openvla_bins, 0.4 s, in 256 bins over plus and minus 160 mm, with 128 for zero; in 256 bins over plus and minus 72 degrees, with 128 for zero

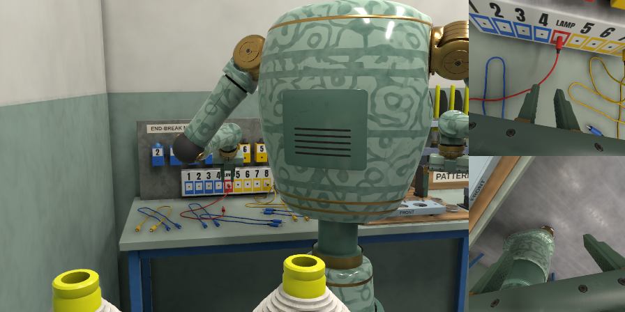R 638 117 1287, 1 99 17, 89 6 -45, 110. L -26 85 1625, -3 77 64, 100 -2 7, 24. Base. Camera 470, -1 -99 -17

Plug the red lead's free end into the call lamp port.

128 128 128 128 128 128 255 121 182 102 129 133 129 56 128 128 128
